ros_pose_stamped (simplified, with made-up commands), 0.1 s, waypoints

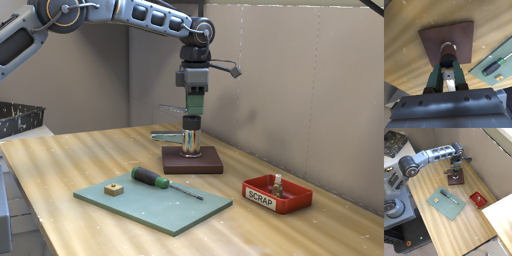R 633 89 995, 1 0 -100, -28 -96 0, 24. Camera 153 -977 1244, 39 89 -25, 92 -40 2
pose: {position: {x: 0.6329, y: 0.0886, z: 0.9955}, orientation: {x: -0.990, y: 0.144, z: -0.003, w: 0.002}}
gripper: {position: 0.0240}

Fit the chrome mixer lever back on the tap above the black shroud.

pose: {position: {x: 0.6320, y: 0.0885, z: 0.9954}, orientation: {x: -0.990, y: 0.144, z: -0.003, w: -0.002}}
gripper: {position: 0.0380}
